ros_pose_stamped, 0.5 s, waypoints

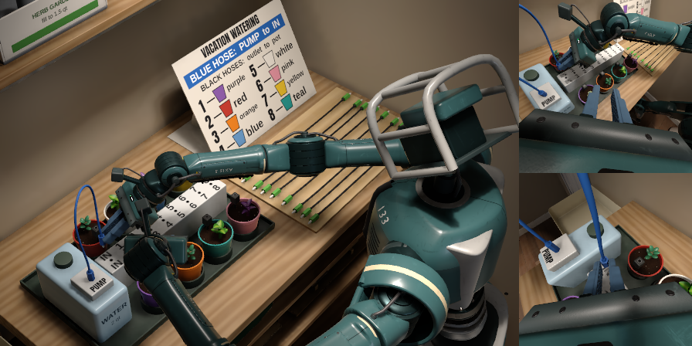R 693 152 151, 53 52 -67, 71 -70 1, 13. L 509 225 286, 26 -73 -63, -94 -34 0, 22. Base. Camera -51 1142 1488, 26 -67 -69, -93 -37 1
right_pose: {position: {x: 0.6932, y: 0.1522, z: 0.1513}, orientation: {x: -0.843, y: -0.353, z: -0.377, w: 0.152}}
right_gripper: {position: 0.0132}
left_pose: {position: {x: 0.5095, y: 0.2252, z: 0.2862}, orientation: {x: 0.740, y: -0.519, z: 0.349, w: 0.248}}
left_gripper: {position: 0.0215}
base: {forward: 0.0000, left: 0.0000, turn_left: 0.000}

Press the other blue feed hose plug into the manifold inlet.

right_pose: {position: {x: 0.6797, y: 0.1589, z: 0.1420}, orientation: {x: -0.840, y: -0.355, z: -0.381, w: 0.148}}
right_gripper: {position: 0.0000}
left_pose: {position: {x: 0.5092, y: 0.2250, z: 0.2864}, orientation: {x: 0.740, y: -0.520, z: 0.349, w: 0.248}}
base: {forward: -0.0001, left: -0.0004, turn_left: -0.001}
